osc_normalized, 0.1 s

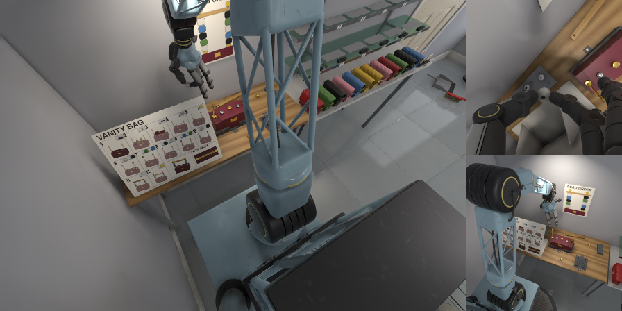R 693 2 257, 17 5 -98, -75 -64 -16, 16, tips 0 -22 175, 30 95 177, 0 18 177, -30 94 176. Camera -1 170 799, 44 -25 -86, -49 -87 0

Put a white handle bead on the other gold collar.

[-0.114, -0.081, 0.030, 0.005, 0.027, -0.055, 0.98, 0.000, 0.000, 0.000, 0.000, 0.000, 0.000, 0.000, 0.000, 0.000, 0.000, 0.000, 0.000]
